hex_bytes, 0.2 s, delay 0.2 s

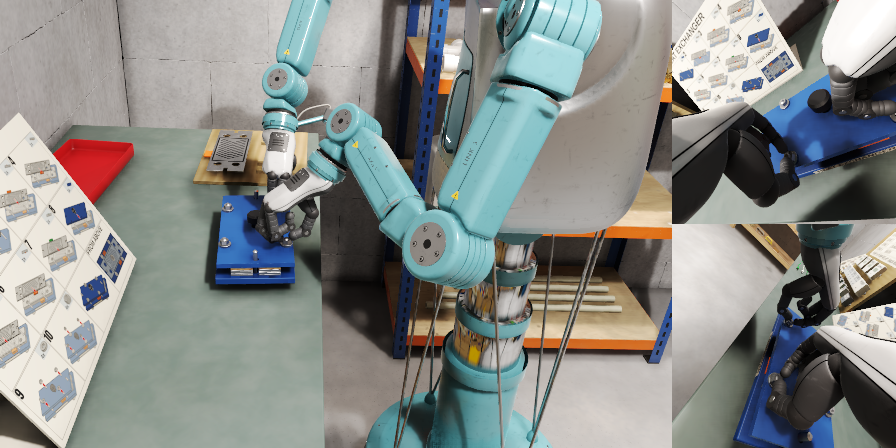R -73 575 1088, -1 100 -1, -12 -1 -99, 1, tips 19 35 107, 18 57 109, 7 44 64. L -56 576 961, 0 100 1, 91 0 41, 2, tips 17 -34 107, 19 -57 108, 6 -45 63. Base. Camera 635, 2 49 87, 100 -5 0

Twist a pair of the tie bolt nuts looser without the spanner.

8047F57FE7FB80D7EEFFF8008008008008008008008008008008008007FC7FA7DDFFF800800800800800800800800800800804802
